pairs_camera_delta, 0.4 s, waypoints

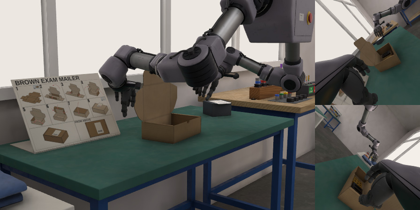R 216 -43 1872, -38 92 -10, -49 -29 -82, 42, tips 15 19 125, 23 75 126, 5 76 126, -13 75 122, -34 76 109. L -109 12 1504, -1 87 50, -21 48 -85, 58, tips 15 -10 124, 24 -83 126, 5 -83 125, -14 -83 122, -36 -83 110. Base. Camera 1221, 0 -99 -16

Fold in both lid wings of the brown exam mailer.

R: position x=+3 y=+0 z=+0 rotation rx=+0.0 ry=+0.1 rz=+0.0 grip=+1 thumb thumb_x=+0 thumb_y=+0 thumb_z=+0 index index_x=+0 index_y=+0 index_z=+0 middle middle_x=+0 middle_y=+0 middle_z=+0 ring ring_x=+0 ring_y=+0 ring_z=+0 little little_x=+0 little_y=+0 little_z=+0 | L: position x=+3 y=+1 z=+0 rotation rx=-0.2 ry=+0.1 rz=+0.0 grip=+1 thumb thumb_x=+0 thumb_y=+0 thumb_z=+0 index index_x=+0 index_y=-1 index_z=+0 middle middle_x=+0 middle_y=+0 middle_z=+0 ring ring_x=+0 ring_y=+0 ring_z=+0 little little_x=+0 little_y=+0 little_z=+0 | base forward=+9 left=+2 turn_left=+1.9
